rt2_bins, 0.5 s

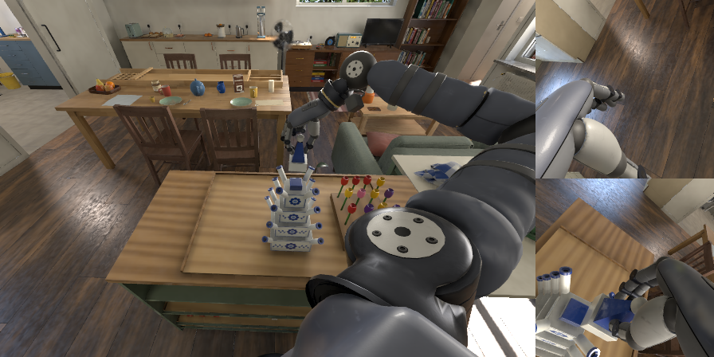R 371 -454 383, 0 -1 -100, 79 62 -1, 20, tips 15 28 124, 23 64 125, 6 64 125, -10 43 56, -22 42 51. L 534 295 454, 0 0 -100, -100 0 0, 96, tips 15 12 123, 21 -106 124, 4 -106 125, -13 -107 122, -28 -104 102. Base. Head -46 43. Camera 108 -59 707, 51 -52 -68, -72 -70 0

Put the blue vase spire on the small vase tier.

0 114 145 113 129 128 140 239 128 128 128 128 128 128 128 126 127 128 128 128 128 128 128 128 128 128 128 128 128 0 128 128 128 128 128 128 128 128 128 128 128 128 128 128 128 128 128 128 128 128
